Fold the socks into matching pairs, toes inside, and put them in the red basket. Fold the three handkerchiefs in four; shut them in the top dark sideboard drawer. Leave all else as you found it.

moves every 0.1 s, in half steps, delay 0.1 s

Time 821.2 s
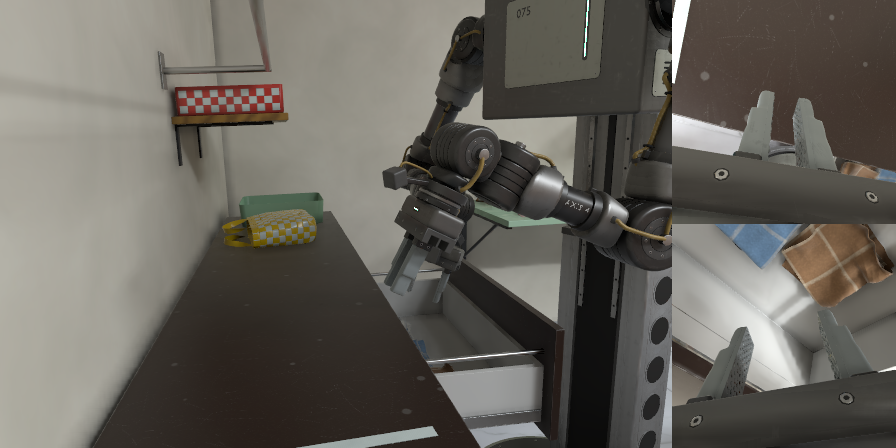C512 R546602505467594495583527450056e557540582 L520563409453588494479496598018e614548421

R493472519484538501500
R493474519484536501500e480480524
R495476520484536501500e474478521
R493476519484536501500e472476517
R493478519484536501500e479480516
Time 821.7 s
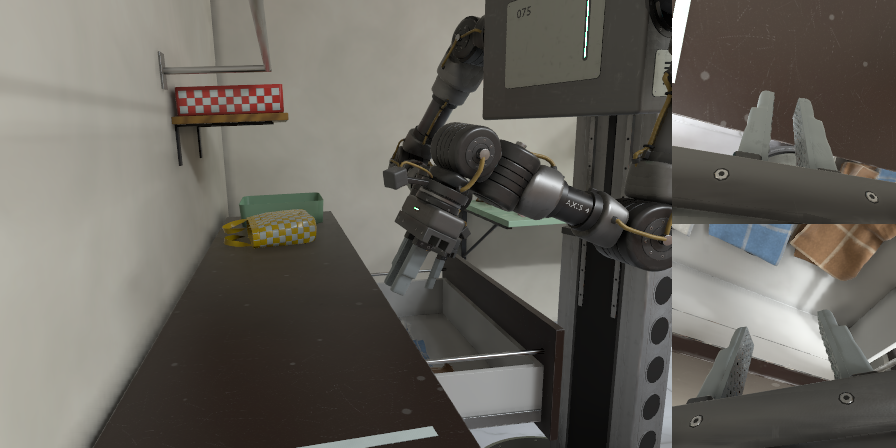C512 R545594511463593493559518421056e551534589 L520562409453588494479496598018e614548421

R493480519486536502500e478480514
R495482520486536502500e481480513
R495482520484536501500e482480514
R495484520484536501500e482482514
R495484520484536501500
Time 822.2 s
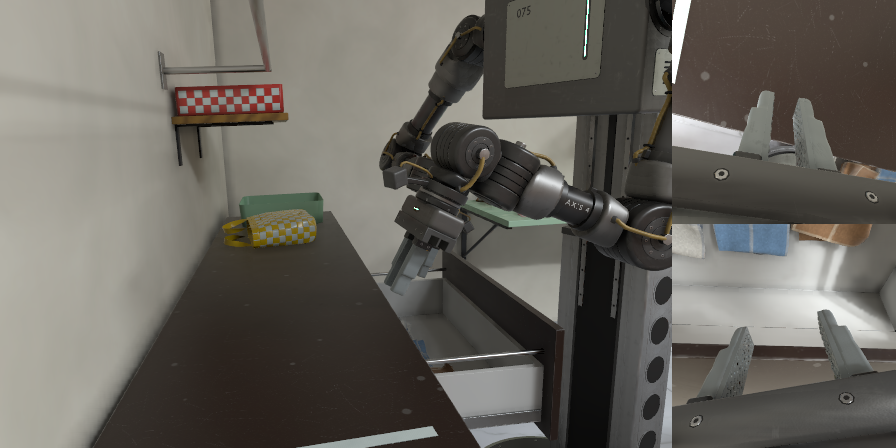C512 R543590515460591493532507405056e546529593 L520563409453588494479496598018e614548421

R496486518484536501500
R496488518484536501500
R496490518484536501500
R496490518484536501500
R498492519484536501500
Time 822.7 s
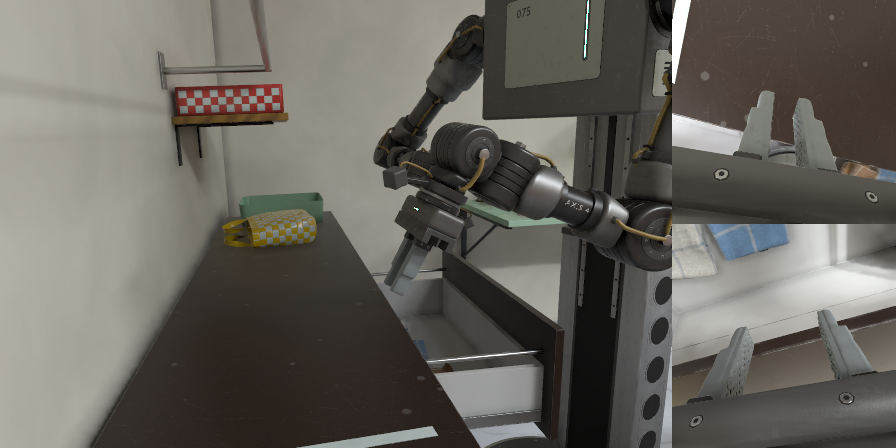C512 R542587519457590493504494400056e543526595 L520563409453588494479496598018e614548421

R498494519483536498500
R498496517481536498500
R498498517479534497500
R498498517479534499500
R498496517479534499500
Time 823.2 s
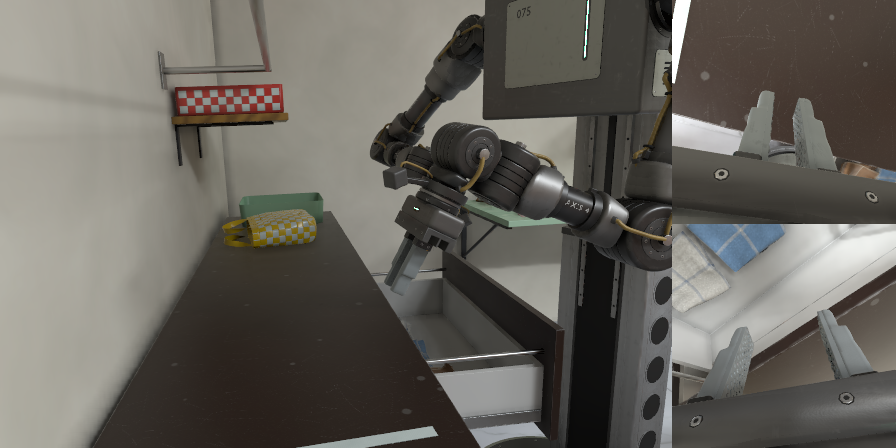C512 R541585524455589491472477407056e539521597 L520563409453588494479496598018e614548421

R500496513479534497500
R500498513479534497500
R501498516479534497500
R501498516479534499500
R501498516479534499500e477490487
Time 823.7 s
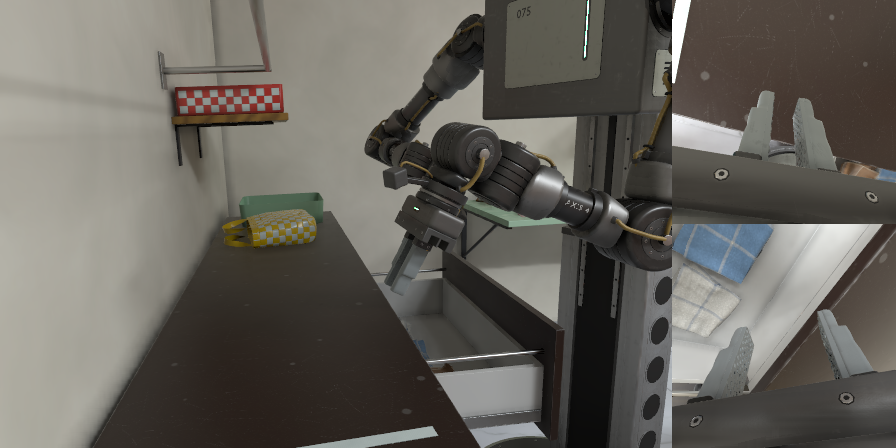C512 R541584528454588488449463422056e537520596 L520563409453588494479496598018e614548421

R500498513479534497500e477490487
R499498515479534497500
R501500516479536497500
R502500514479536499500e490498493
R502498514479534499500e483494490
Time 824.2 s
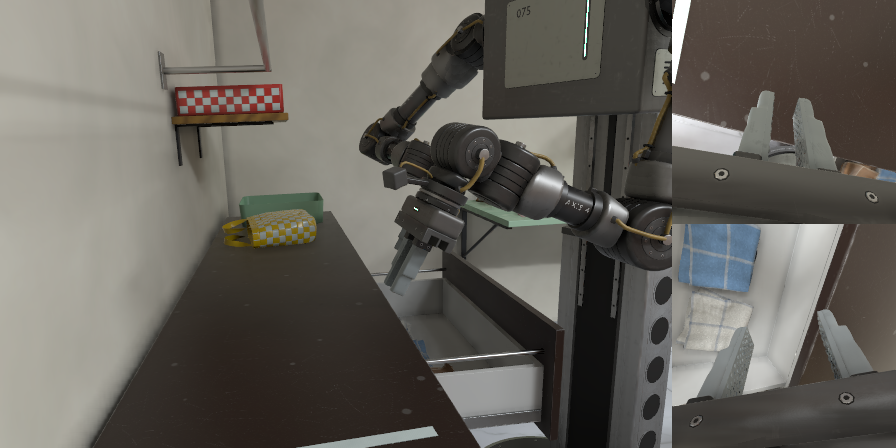C512 R542584532452586486427451451056e532518594 L520563409453588494479496598018e614548421

R502498514479534497500e477490487
R502498514479534497500e481490489
R503500512479534497500e482492487
R503500512481528498500e484494488
R502500510486522498500e487494489
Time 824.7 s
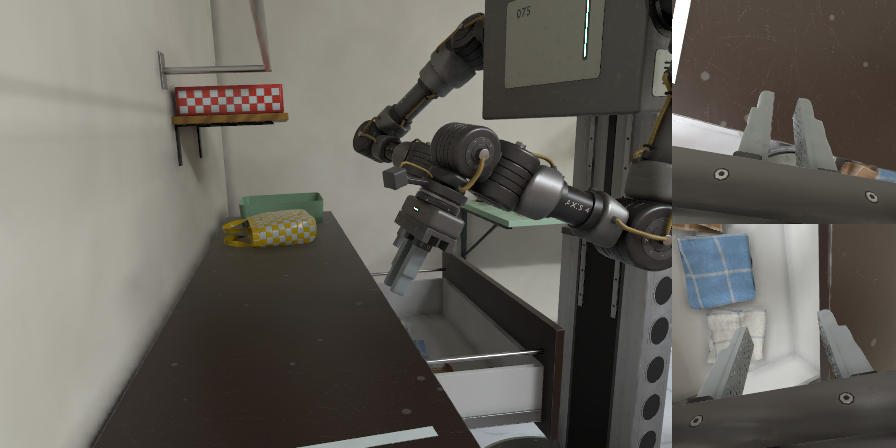C512 R542584535449585484417447482056e528516590 L520563409453588494479496598018e614548421

R502500505492514498500e494498495
hold
hold
hold
B500500497
B500500486
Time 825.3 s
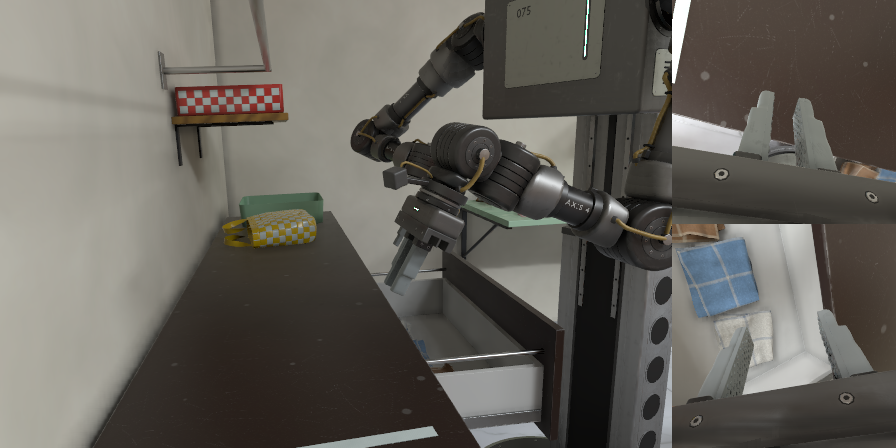C512 R542584536449585484416447489056e527516590 L520563409453588494479496598018e614548421

B500500469
R501500503 L498500504 B500500452
R500500504 B500500440
B500500435
L499498502 B500500435
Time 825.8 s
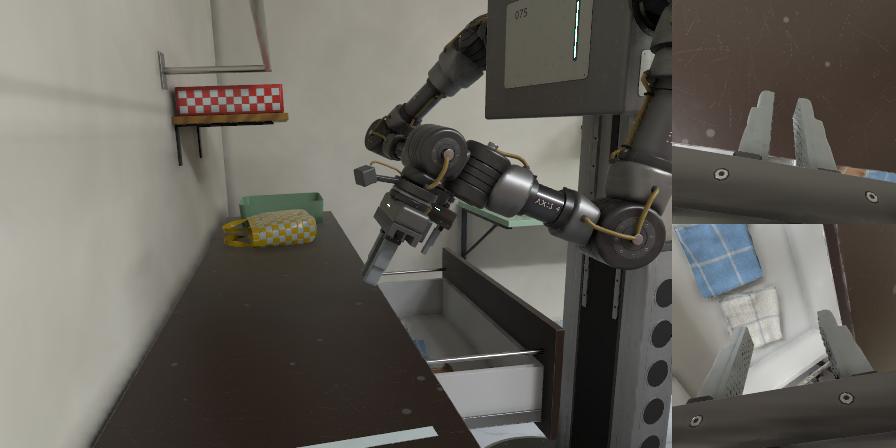C512 R549584547448585491415447500056e540515603 L509563424453588500492495600018e605548424

B500500442
L500500498 B500500453
B500500469
L503500496
R498500498 L503500494
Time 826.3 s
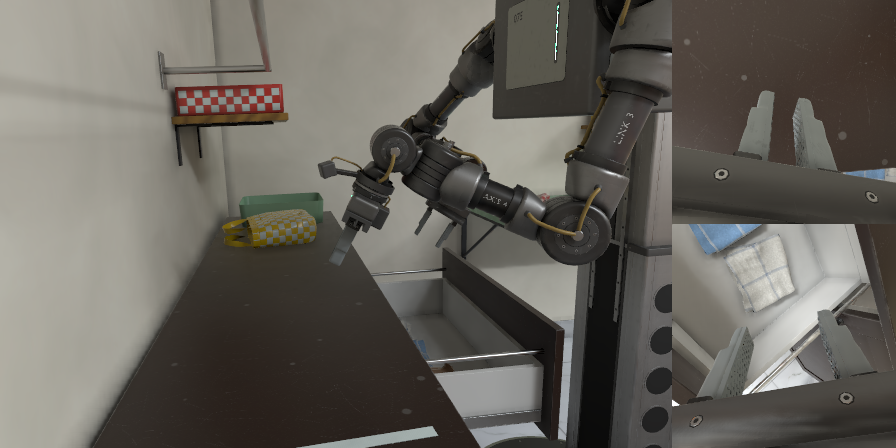C512 R561584563447585501417447517056e564515619 L498563450454588509512496599018e591548431

hold
hold
hold
hold
hold
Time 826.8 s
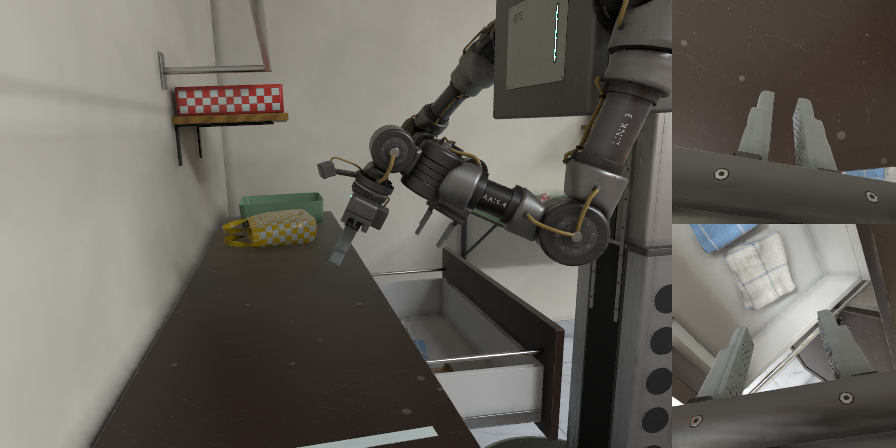C512 R560584562447585501417447517056e563515618 L498563449454588509512496599018e592548431

hold
hold
hold
hold
hold
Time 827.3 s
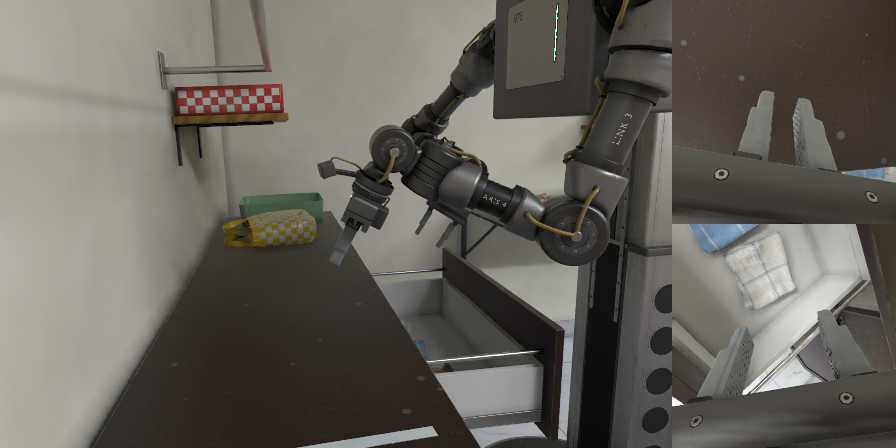C512 R560584562447585501417447517056e563515618 L498563449454588509512496599018e592548431

R504502499
R513506496499502496500
R527512493499504490500
R544518489498508484500
R560524485497510477500e535518506
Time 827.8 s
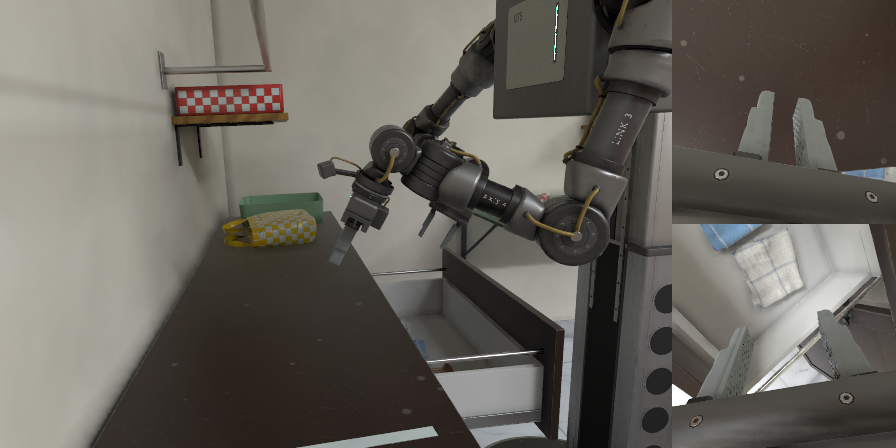C512 R564585561450587502415451519056e564516618 L498563449454588509512496599018e592548431

R573526477493512473500e545522508
R585526468490514469500e551522508
R596526457486514464500e558522507
R601522448483516462500e566522508
R602514438477516461500e573518509
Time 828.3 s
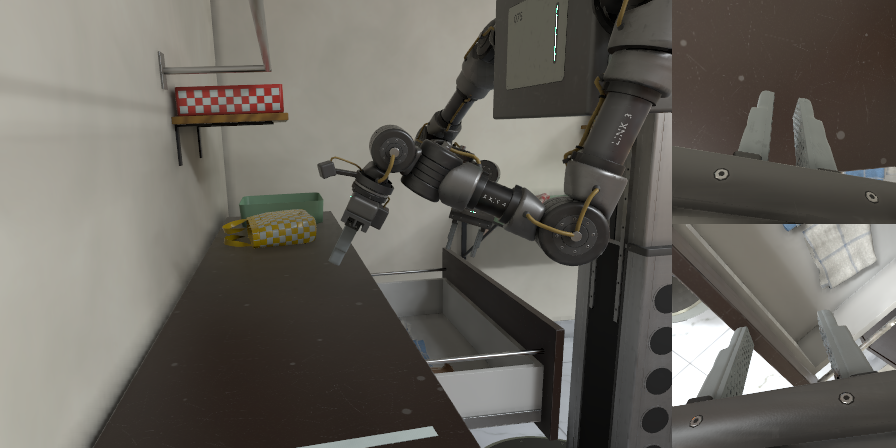C512 R584592554475597500408476531056e575521620 L498563449454588509512496599018e592548431

R595506429472518462500e579512512
R586496422468520464500e585510514
R568488420463522469500e591504515
R550482421460524477500e595496516
R527480431462526485500e597490518
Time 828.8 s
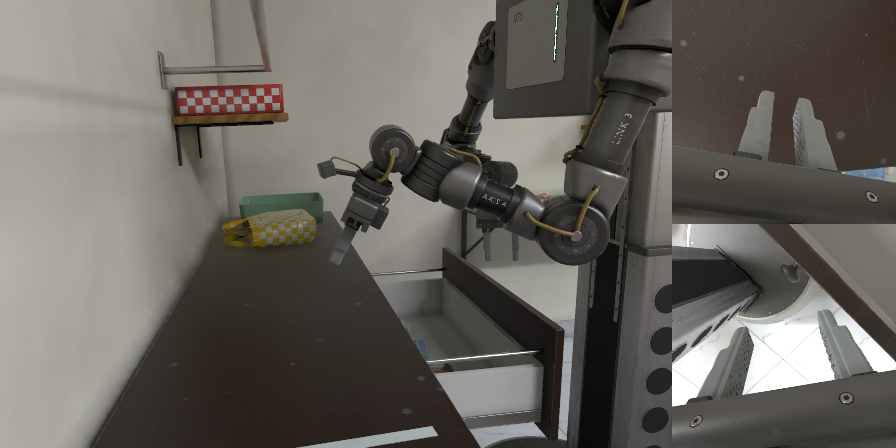C512 R606592534503596474415516549056e599525624 L498563449454588509512496599018e592548431

R503478444465528494500e597482518
R483478462468530502500e597476516
R468480482472530511500e595470518
R457484505480530518500
R448486526487530523500
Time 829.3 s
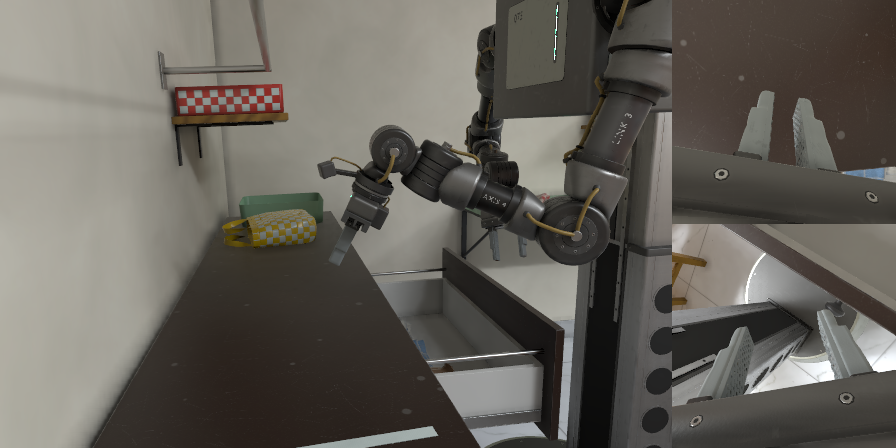C512 R604588526495588452426529561056e617521627 L498563449454588509512496599018e592548431

R446488544495528528500
R449488556501526528500
R454490565505522529500e566458508
R459490568509518525500
R468490567511516524500
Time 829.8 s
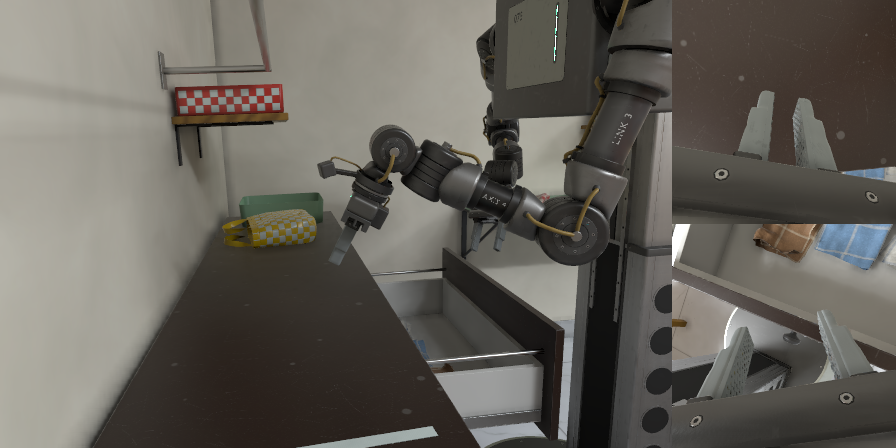C512 R592585539466582454436515575056e633511630 L498562449454588509512496599018e592548431

R475490559512514520500
R482490546510510515500
R486494533507506511500
R492496519505504507500
hold
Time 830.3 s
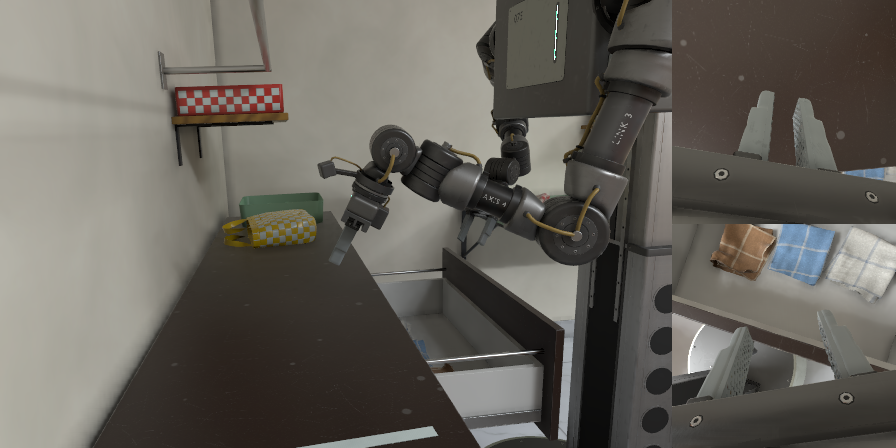C512 R586583551452580464441501581056e641505632 L498563449454588509512496599018e592548431

hold
R511504495500502502504
R523508491498506502500
R536516486498510504500
R542524483498512504500
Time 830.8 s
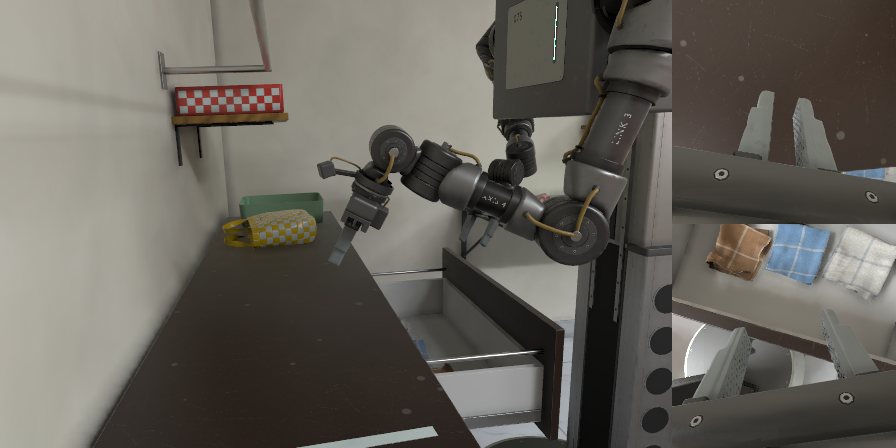C512 R589584550449579466444500583060e644505630 L498563449454588509512496599018e592548431

R543530479498514504500
R539532479498514504500
R535534478497514506500
R529536477497514506500
R527542477497514506500
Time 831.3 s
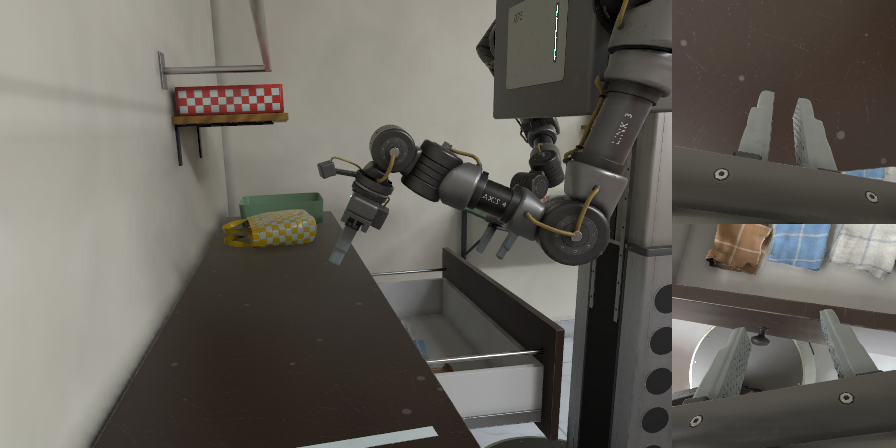C512 R599593545442576471455500589060e660510616 L498563449454588509512496599018e592548431

R523546477497514506500
R519548478497514508500
R515548478497514508500
R513548479497514508500
R513550479497514510500
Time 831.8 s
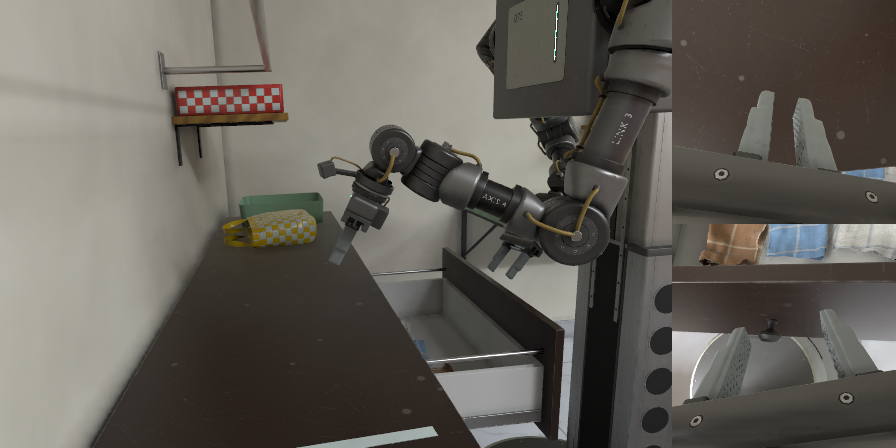C512 R603603540435572476465500594060e666515604 L498563449454588509512496599018e592548431

R513550479497514512500
R511550479497514512500
R509550479497514510500
R506550481499514510500
R504542484499512508500
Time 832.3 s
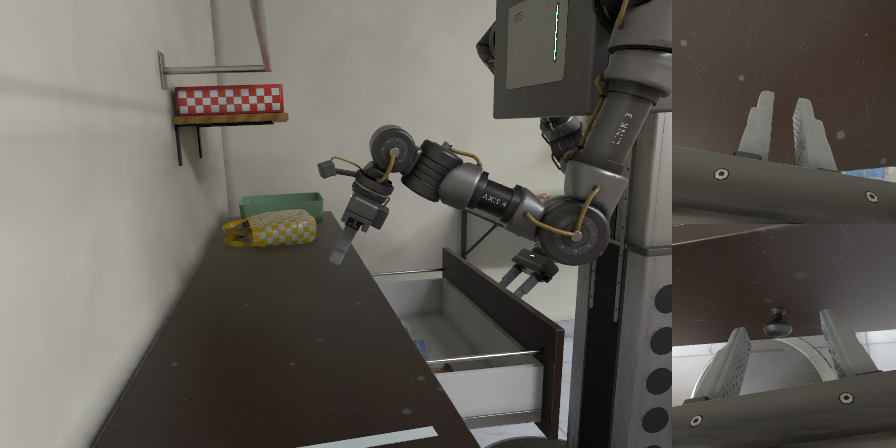C512 R606617534425564483478500598060e669525584 L498563449454588509512496599018e592548431

R503530488499508506500
R501516494
hold
hold
hold
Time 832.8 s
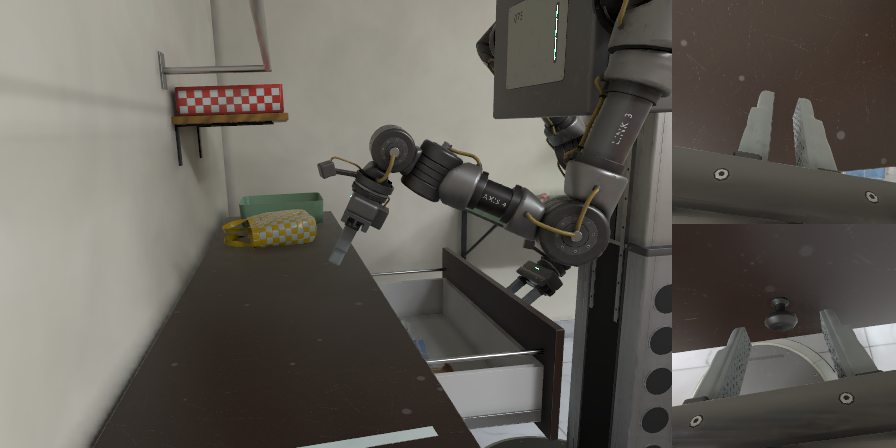C512 R606621532422561486482499598060e668527578 L498563449454588509512496599018e592548431

R502500500
hold
Re516490486
Re525484475
Re530480469
R498500498e523486473
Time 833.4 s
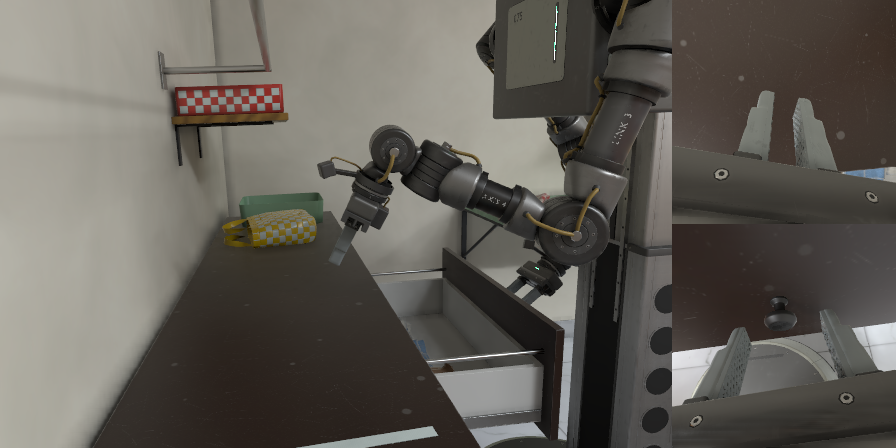C512 R607621533422561486482499598060e672525574 L498563449454588509512496599018e592548431

R496506498498502500500e511496475
R494512497498504502500
R491520495500504504500
R489524495500504504500
R485524492500504504500
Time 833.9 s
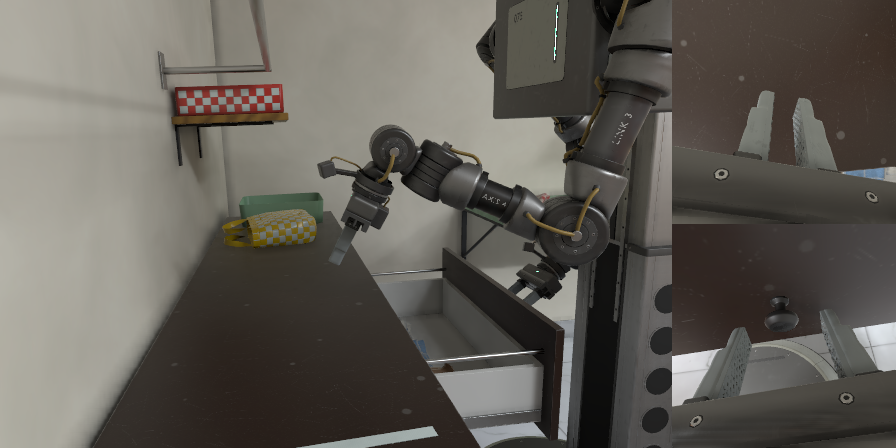C512 R606623532421560487483500599060e673525569 L498563449454588509512496599018e592548431

R483522494500504504500
R481522494500504504500
R480522496
R480520496500502502500
R480518498
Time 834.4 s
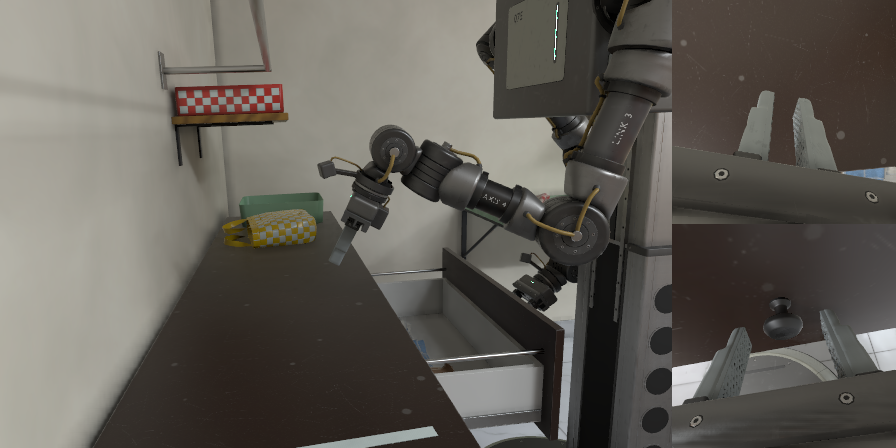C512 R601630530419557489487500599060e667531563 L498563449454588509512496599018e592548431

R482514496
R486510498
hold
hold
hold
